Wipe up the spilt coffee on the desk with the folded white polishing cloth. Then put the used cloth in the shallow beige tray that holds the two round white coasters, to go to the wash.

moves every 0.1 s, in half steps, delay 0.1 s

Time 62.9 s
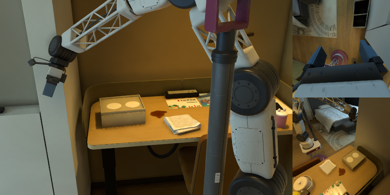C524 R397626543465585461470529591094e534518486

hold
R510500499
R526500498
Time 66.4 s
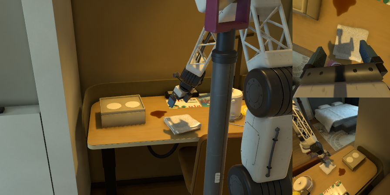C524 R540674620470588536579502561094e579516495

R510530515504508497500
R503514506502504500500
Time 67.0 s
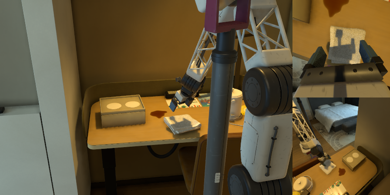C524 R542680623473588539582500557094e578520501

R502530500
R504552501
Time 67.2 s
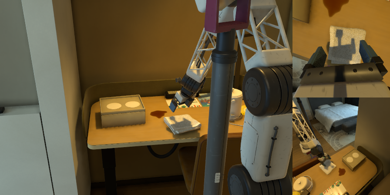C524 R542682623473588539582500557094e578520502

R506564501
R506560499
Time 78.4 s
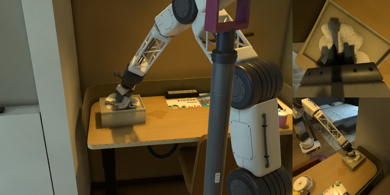C524 R461678647457585532560500580018e544537527

hold
hold
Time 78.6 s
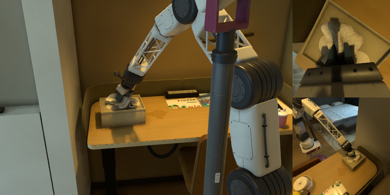C524 R461678647457585532560500580018e544537527

hold
hold
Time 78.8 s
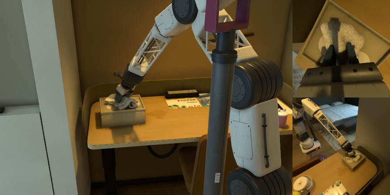C524 R461678647457585532560500580039e544537527

hold
R502496498500500500505
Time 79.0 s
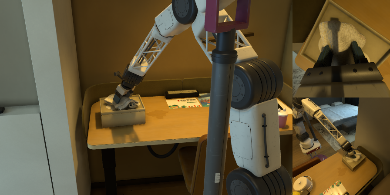C524 R461679647457585532560500580057e544537527

R504486497
R507472495500500500513
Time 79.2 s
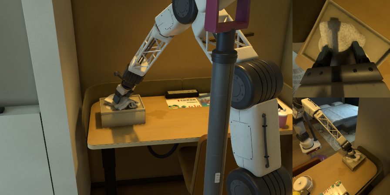C524 R461678646457585532560500580062e544537526

R513452490
R520430485500500500510
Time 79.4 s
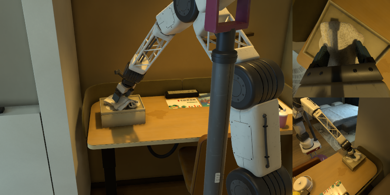C524 R462675646457585532560500580075e545535525

R526418482
R529416480500500500507
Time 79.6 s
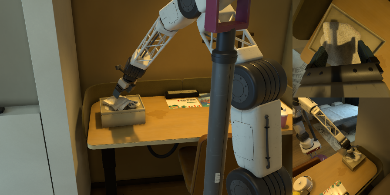C524 R465666644457585532560500580085e548531521

R529418478
R525428480
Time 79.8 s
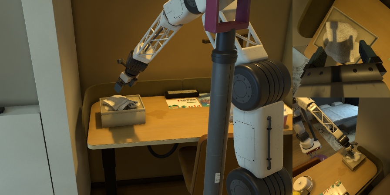C524 R468657642457584532560500580092e552527515

R518446487
R511470492
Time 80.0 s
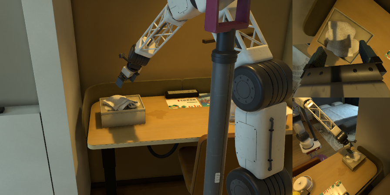C524 R470650640457584532560500580092e555523510

R503486495
hold
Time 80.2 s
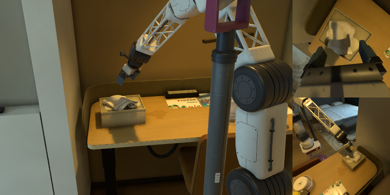C524 R471647639457584532560500580092e557522508

R500500500
hold
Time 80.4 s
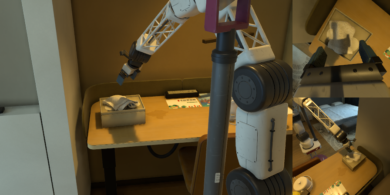C524 R471647639457585532560500580092e557521507

hold
hold
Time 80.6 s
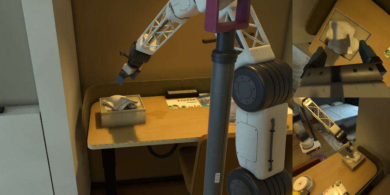C524 R471647639457585532560500580092e557521507

hold
hold
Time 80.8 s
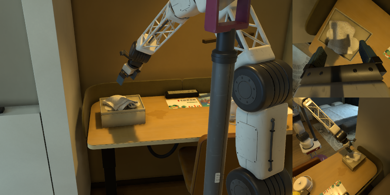C524 R471647639457585532560500580092e557521507

hold
hold
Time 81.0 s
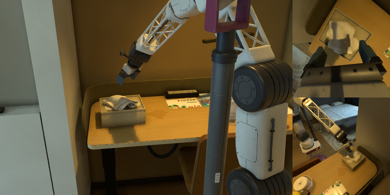C524 R471647639457585532560500580092e557521507

hold
hold
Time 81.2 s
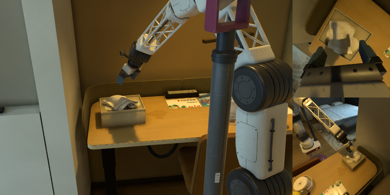C524 R471647639457585532560500580092e557521507

hold
hold
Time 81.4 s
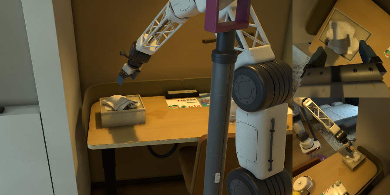C524 R471647639457585532560500580092e557521507

hold
hold
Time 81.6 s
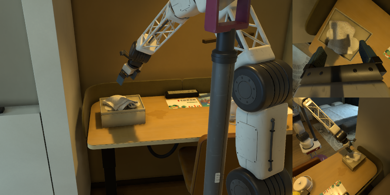C524 R471647639457585532560500580092e557521507

done
